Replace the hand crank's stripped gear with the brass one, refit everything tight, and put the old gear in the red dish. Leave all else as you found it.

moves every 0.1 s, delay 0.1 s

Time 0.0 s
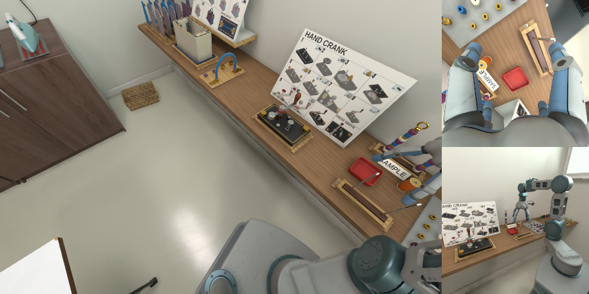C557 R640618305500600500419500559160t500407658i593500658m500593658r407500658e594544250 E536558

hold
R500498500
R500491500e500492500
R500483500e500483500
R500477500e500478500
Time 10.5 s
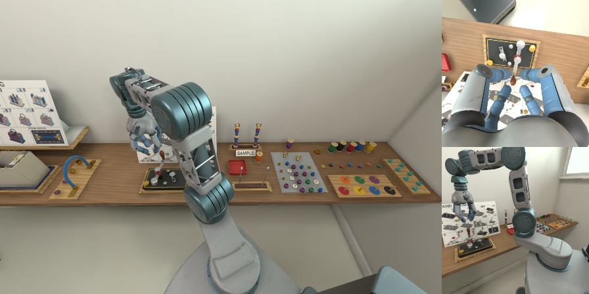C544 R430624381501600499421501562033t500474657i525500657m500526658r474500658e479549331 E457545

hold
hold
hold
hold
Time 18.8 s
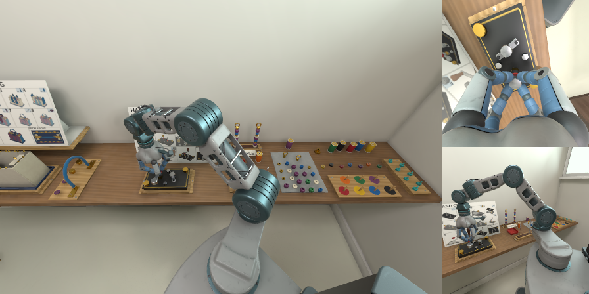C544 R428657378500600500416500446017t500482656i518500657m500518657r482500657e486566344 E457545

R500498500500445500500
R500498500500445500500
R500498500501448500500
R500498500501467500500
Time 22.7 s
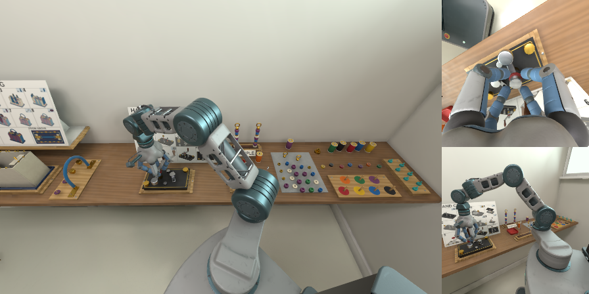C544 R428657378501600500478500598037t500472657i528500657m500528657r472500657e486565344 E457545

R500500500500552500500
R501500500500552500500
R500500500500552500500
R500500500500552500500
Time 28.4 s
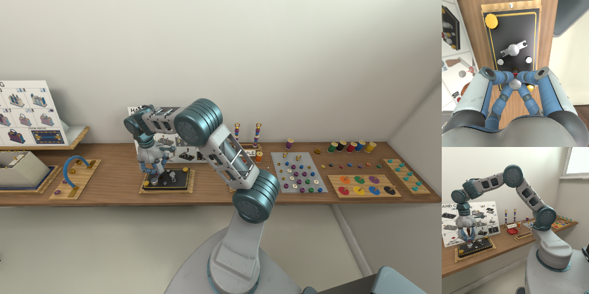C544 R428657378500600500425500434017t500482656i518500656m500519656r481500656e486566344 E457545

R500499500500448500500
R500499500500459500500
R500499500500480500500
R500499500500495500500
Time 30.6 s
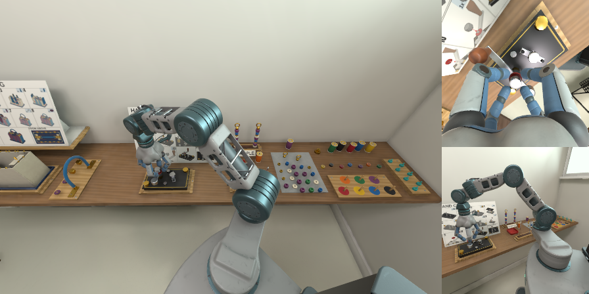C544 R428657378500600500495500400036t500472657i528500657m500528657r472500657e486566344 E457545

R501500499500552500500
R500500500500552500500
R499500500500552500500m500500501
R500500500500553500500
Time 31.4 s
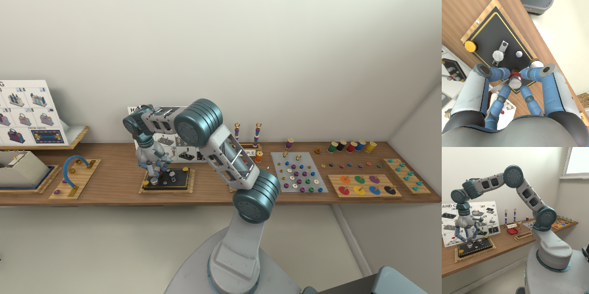C544 R428656378500600500400500499036t500472658i528500657m500528658r472500658e486566344 E457545

R500500500500552501500
R500499500500552501500
R500499500499552500500e502503501
R500500500499552500500
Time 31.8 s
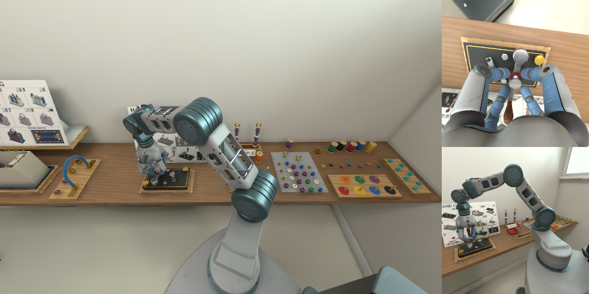C544 R428656378500600501428500569036t500472658i528500657m500528658r472500658e486565344 E457545

R501500500500553500500
R500500500500553500500
R499500500500552500500
R500500500500552500500
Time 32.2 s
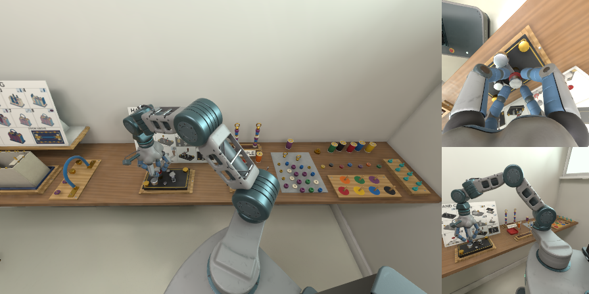C544 R428657378500600500498500600036t500472658i528500657m500528658r472500658e486566344 E457545

R500500500500552500500e501501500
R500500500500552500500
R500500500501552500500
R500500500501552500500
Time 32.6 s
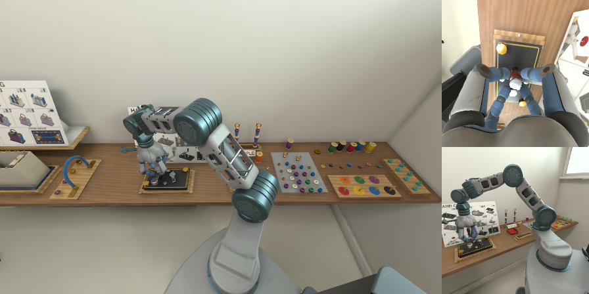C544 R428657378500600500568500573036t500472658i528500657m500528658r472500658e486566344 E457545

R500500500500552500500
R500499500500553501500e501500500
R500500500500553500500
R500500500500541500500
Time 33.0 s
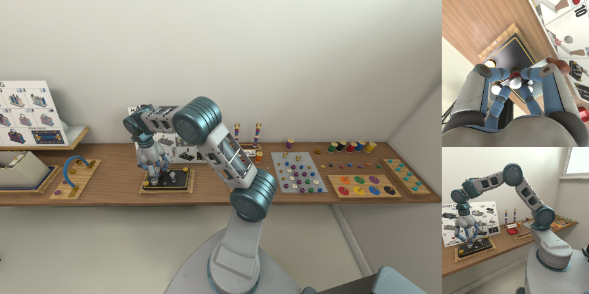C544 R428657378500600500600500504036t500472658i528500657m500528658r472500658e486565344 E457545

R500500500500520500500
hold
hold
hold
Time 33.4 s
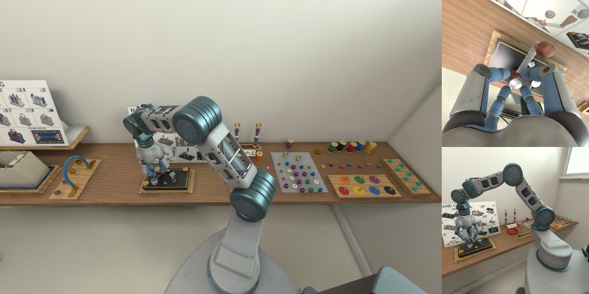C544 R428657378500600500594500467036t500472658i528500657m500528658r472500658e486564344 E457545

hold
hold
R500501500
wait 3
Rt500506500i496500501m500494500r506500500
hold
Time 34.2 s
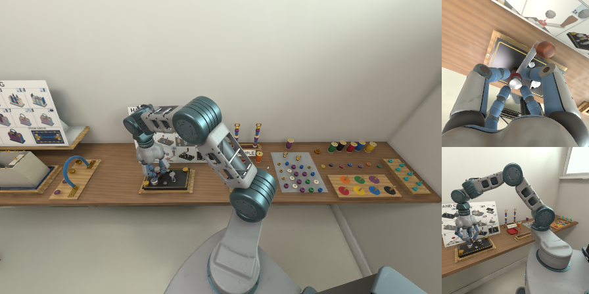C544 R428657378500600500594500467036t500472658i528500657m500528658r472500658e485564344 E457545

Rt500506499i495500500m500494499r506500499
Rt500506500i494500500m500494500r506500500
Rt500505500i494500500m500494500r505500500
Rt500500499i494500500m500500499r500500499
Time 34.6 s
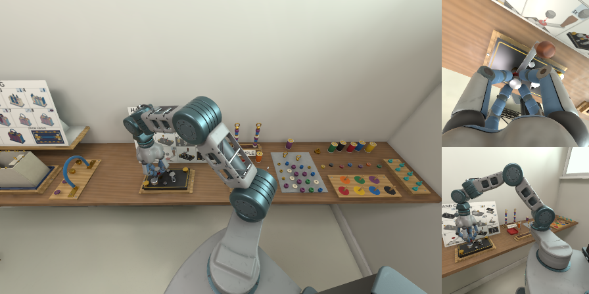C544 R428657378500600500594500467023t500479658i523500658m500521658r479500658e485564344 E457545

Rt500506497i493500497m500491496r508500496
Rt500515492i480500488m500477487r522500488
Rt500519490i474500484m500472484r528500484
Rt500518491
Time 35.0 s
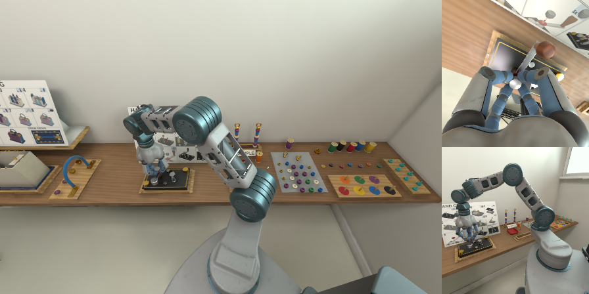C544 R428657378500600500594500467020t500481657i519500658m500520658r480500657e485564344 E457545

R500499500500488500500i476500486r526500485
R500499500500468500500
R500499500500453500500t500518490i474500484m500472483r527500483e501504500
R500499500500448500500t500520489i471500481m500469480r530500481
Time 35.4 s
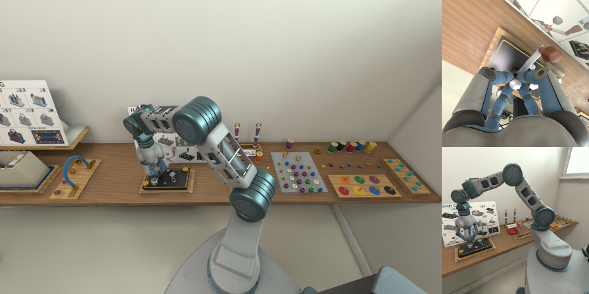C544 R428657378500600500598500480018t500482657i519500657m500519657r481500657e485564344 E457545

R501499500500447500500t500522487i468500478m500466477r533500478
R500499500500447500500t500523486i467500477m500465476r535500476
R500499500500448500500
R500499500500448500500
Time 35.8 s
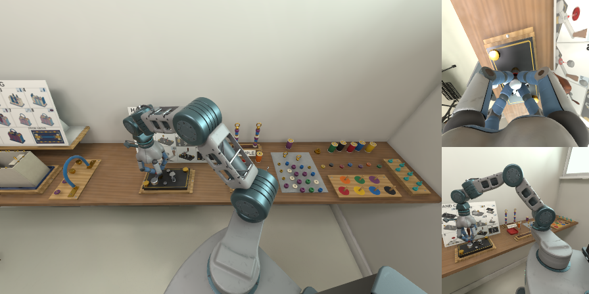C544 R428657378500600500579500561018t500482656i519500657m500519657r481500657e486565344 E457545

R500499500500448500500e501504500
R500499500500447500500
R500499500499447500500
R500499501499448500500
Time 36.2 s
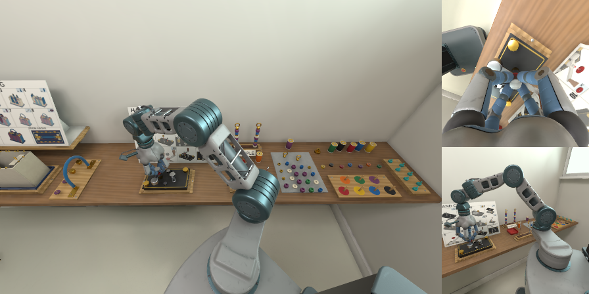C544 R428657378500600501514499599018t500482656i519500657m500519657r482500657e486566344 E457545

R500499501500448500500
R500499500500448501500
R500499500500448500500e502501499
R500499500500447500500
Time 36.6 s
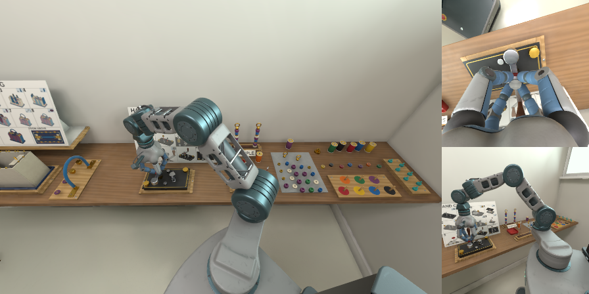C544 R428657378500600500440500580018t500482656i518500657m500519657r481500657e486565344 E457545

R500499500500447500500
R500499500500448500500
R500499500500448500500e501503500
R500499500500447500500
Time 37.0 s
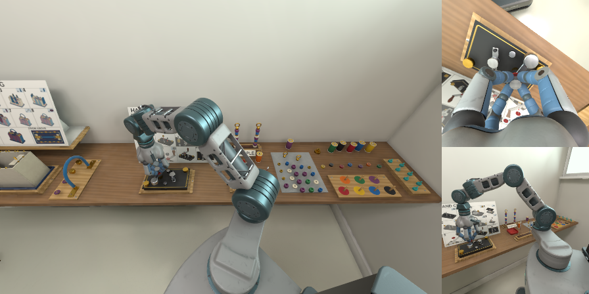C544 R428657378500600500403500524018t500482656i519500657m500519657r482500657e486565344 E457545

R500499500500447500500
R500499500501448500500
R500499500501448500500
R500499500500448499500
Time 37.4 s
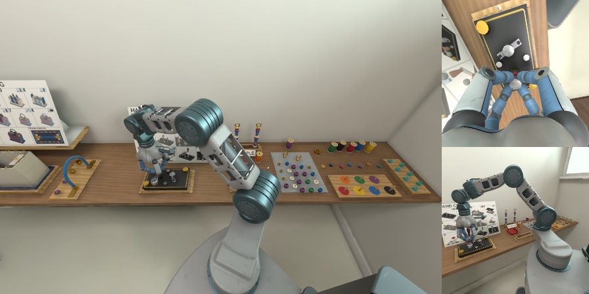C544 R428657378499600500419499441018t500482656i519500657m500519657r482500657e487566344 E457545

R500499500500448499500e501503499
R500499500500447500500
R500499500500459500500
R500499500500480500500t500522488i467500477m499465476
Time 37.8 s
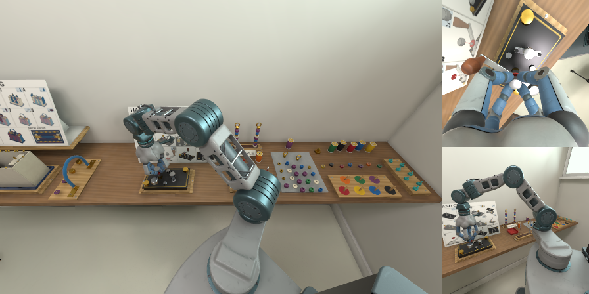C544 R428656378500600500484500401018t500482656i518500657m500519657r482500657e486566344 E457545

Rm499465476
Rt500520489i469500480m499467479r532500479
Rt500516492i476500485m499474484r525500485
Rm499474484
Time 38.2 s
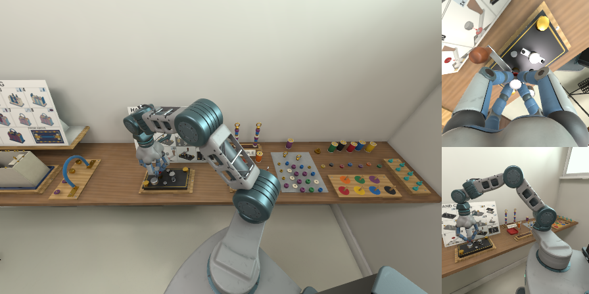C544 R428656378500600500502500400018t500482657i519500657m500519657r482500657e486566344 E457545

Rm498474484
R500498500m498474484
Rm498474484
Rm498474484
Rt500517491i474500484m498472483r527500484
Rt500519490i471500481m498469480r530500481
Rt500516492i476500486m499475485r525500486
Rt500505498i491500496m500491496r509500496
Rt500499500i501500500m500501500r499500500
Rt500497500i503500500m500503500r497500500
Rt500495500i505500500m500505500r495500500
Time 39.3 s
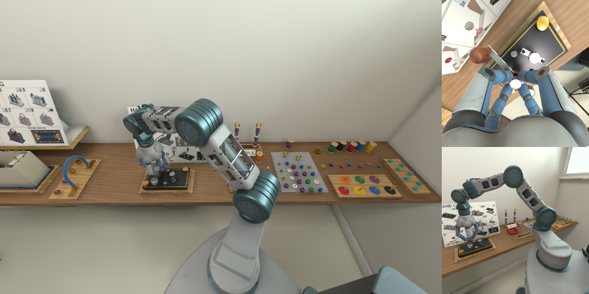C544 R428656378500600500501500400022t500480657i521500658m500521658r480500658e486566344 E457545

Rt500492500i507500500m500507500r492500500
Rt500494500m500506500r494500500
Rm500503500
R500500500500503500500i501500500
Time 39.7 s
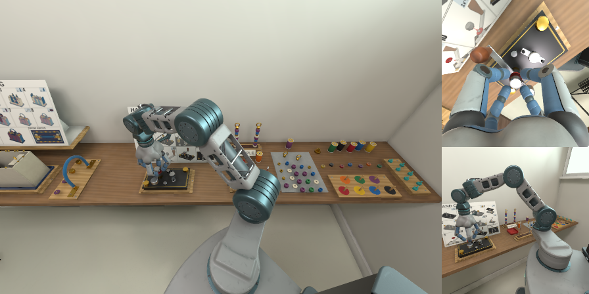C544 R428656378500600500501500400035t500473657i527500658m500527658r473500657e486566344 E457545

R500500500500521500500
R500500500500541500500
R500500500500551500500
R500500499500552500500e502503499
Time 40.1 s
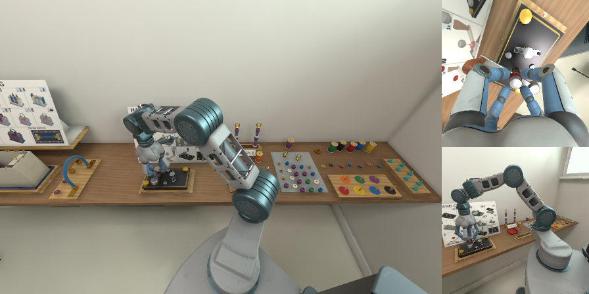C544 R428656378500600500462500408036t500472657i528500658m500528658r472500657e486566344 E457545

R500500500500552500500
R501500500500552500500
R500500500500552500500
R500500500500553500500
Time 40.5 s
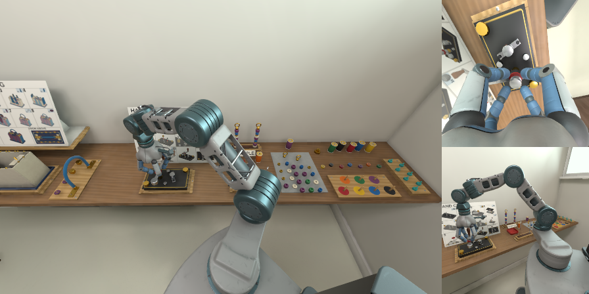C544 R428657378500600500412500452036t500472657i528500658m500528658r472500657e486566344 E457545

R500500500500553500500
R500500500499552500500
R499500500499552500500e501503501
R500500500500552500500
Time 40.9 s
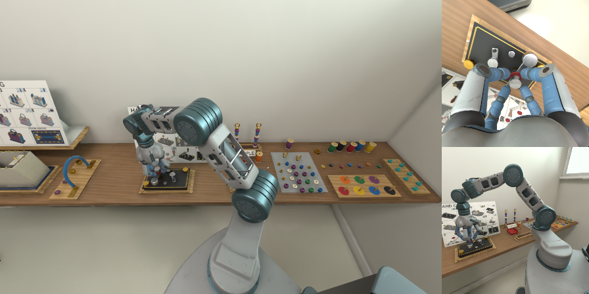C544 R428657378500600500407500537036t500472657i528500658m500528658r472500657e486565344 E457545

R501500500500552500500
R500500500500552500500
R500500500500552500500
R500499500500552500500
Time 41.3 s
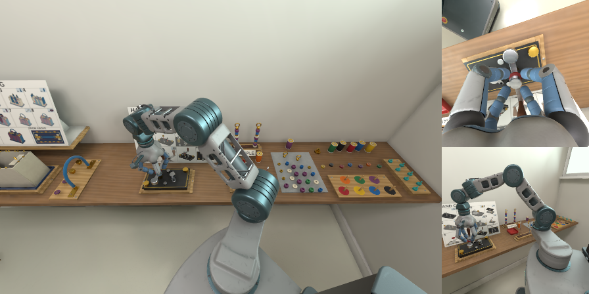C544 R428657378501600500460500591036t500472657i528500658m500528658r472500657e486565344 E457545

R500499500500553501500e502500500
R500500500500553501500
R500500500500552500500
R500500500500552500500
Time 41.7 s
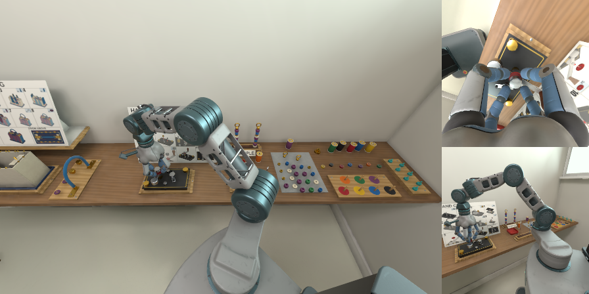C544 R428656378500600500536500593036t500472657i528500658m500528658r472500657e486565344 E457545

R500500500500552500500e500501500
R500500500500552500500
R500500500500552500500
R500500500500552500500
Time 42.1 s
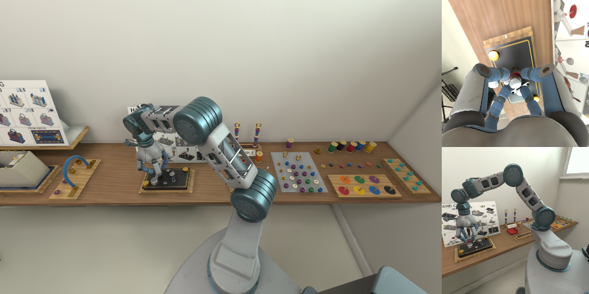C544 R428656378500600500591500541036t500472657i528500658m500528658r472500657e486565344 E457545

R500500500500553500500e501502500
R500500500500549500500
R500500500500531500500
hold
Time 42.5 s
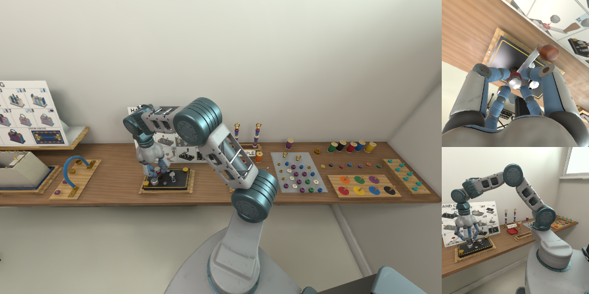C544 R428657378500600500596500471036t500472657i528500658m500528658r472500657e486565344 E457545

hold
hold
Rt500504500i495500500m500495500r505500500
hold
Rt500504500i495500500m500495500r505500500
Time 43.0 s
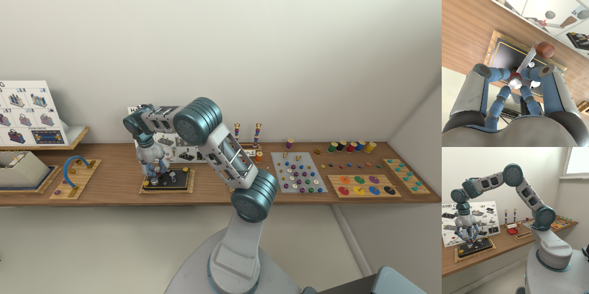C544 R428657378500600500594500467035t500473657i527500658m500527658r473500657e486565344 E457545

Rt500504500i495500500m500494500r505500500
Rt500504500i495500500m500495500r505500500
Rt500504500i495500500m500494500r505500500
Rt500504501i499500500m500500499r501500500
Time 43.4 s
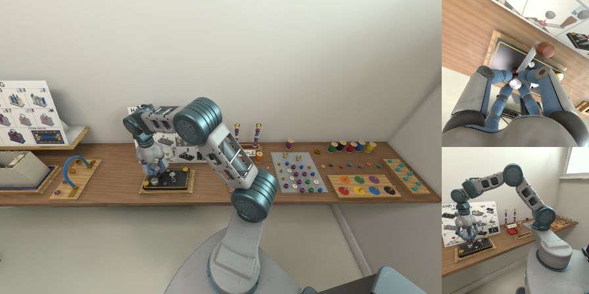C544 R428657378500600500595500467023t500479657i521500658m500521658r479500658e486565344 E457545

Rt500503498i492500496m500492496r507500496
Rt500512493i479500488m500478488r521500488
Rt500520488i467500479m500466479r533500479
R500499500500489500500t500522487i465500476m500464475r535500476
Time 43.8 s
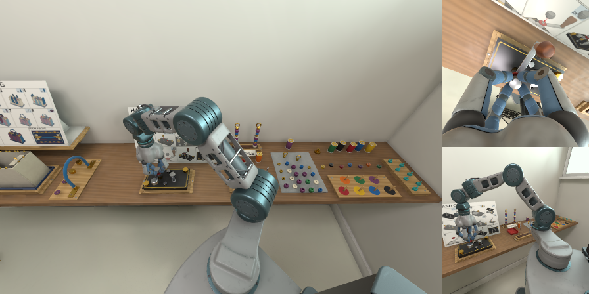C544 R428657378500600500595500467020t500480657i519500658m500520658r480500657e486565344 E457545

R500499500500468500500
R500499500500453500500m500465476
R500498500500448501500
R500499500500448501500e502502500
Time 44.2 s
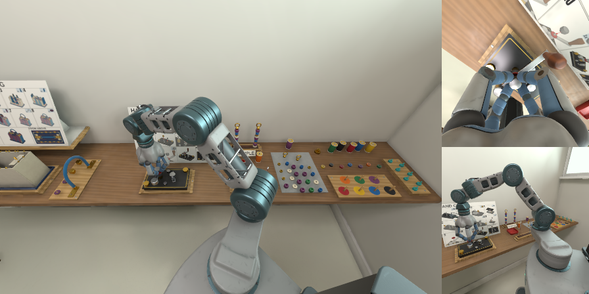C544 R428657378501600500600499507017t500482656i518500657m500518657r481500657e485565344 E457545

R500499500500448500500
R500499500500447500500
R500499500500447500500
R500498500500448500500
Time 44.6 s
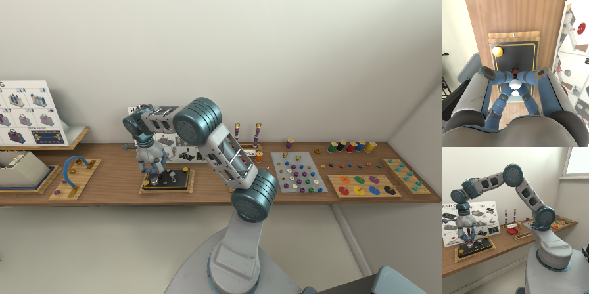C544 R428657378500600500573500568017t500482656i518500657m500518657r481500657e486565344 E457545

R500499500500448500500e501504500
R500499500500447500500
R500498500499447500500
R500499500499448500500
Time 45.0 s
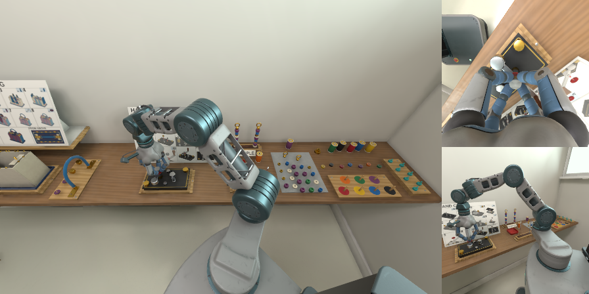C544 R428657378500600501504499600017t500482656i518500657m500518657r481500657e486566344 E457545

R500499500500448500500
R500499500500448500500
R500499500500448500500e501502500
R500499500500447500500
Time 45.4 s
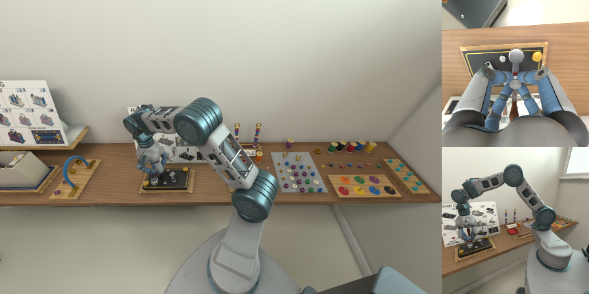C544 R428657378500600500426500567017t500482656i518500657m500518657r481500657e486565344 E457545

R500498500500447500500
R500499500500448499500
R500499500500448500500
R500498500500448500500e501502500
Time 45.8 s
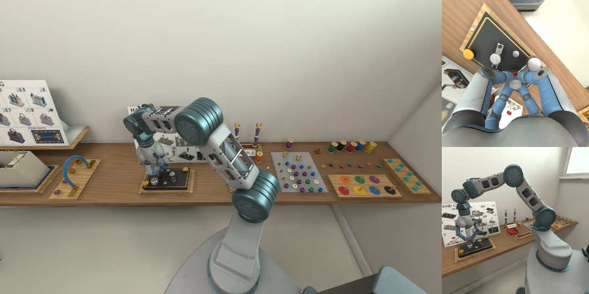C544 R428656378500600500400500496017t500482656i518500657m500518657r481500657e486565344 E457545

R500498500500447500500
R500499500501447500500
R500499500501448500500
R500498500501448500500e501503499
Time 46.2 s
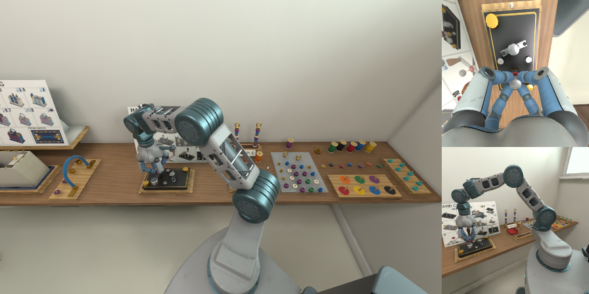C544 R428656378500600500432499427017t500482656i518500657m500518657r482500657e487565344 E457545

R500499500500447499500
R500499500500459500500
R500499500500480500500
hold
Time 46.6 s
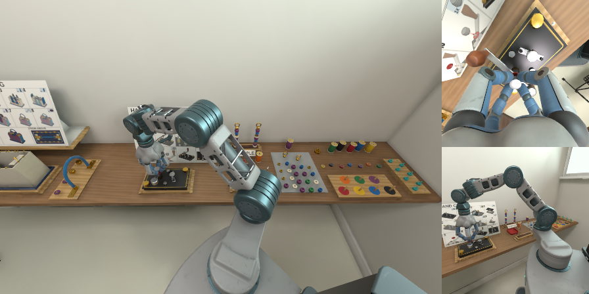C544 R428656378500600499497499400017t500482656i518500657m500518657r482500657e487567344 E457545

hold
Rt500516491i473500484m500472483r527500484
Rt500506497i490500495m500490495r510500495
Rt500499500i501500500m500501500r499500500
Rt500497500i503500500m500503500r497500500
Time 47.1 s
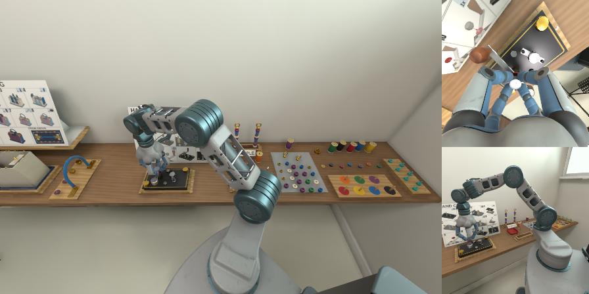C544 R428656378500600499501499400019t500481656i519500657m500519657r481500657e487567344 E457545

Rt500495500i505500500m500504500r495500500
Rt500492501i508500500m500508500r493500500
Rt500494501
R500500500i504500500m500504500
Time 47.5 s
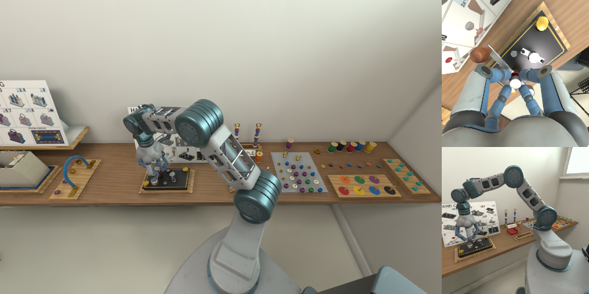C544 R428656378500600500501500400033t500474657i526500657m500526658r474500657e487566344 E457545

R500500500500503500500
R500500500500521500500
R500500500500541500500
R500500500500551500500
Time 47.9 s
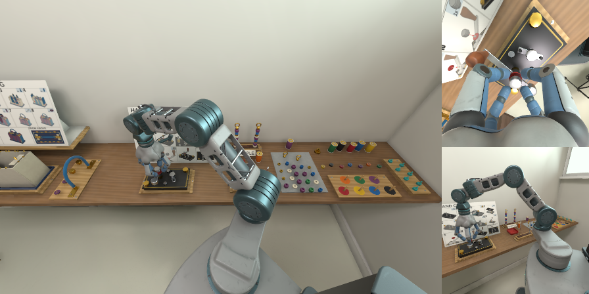C544 R428656378500600500480500402037t500472657i528500657m500528658r472500657e487566344 E457545

R500500500500553500500
R500500500500552500500e500502500
R500499500500552500500
R500500500500552500500
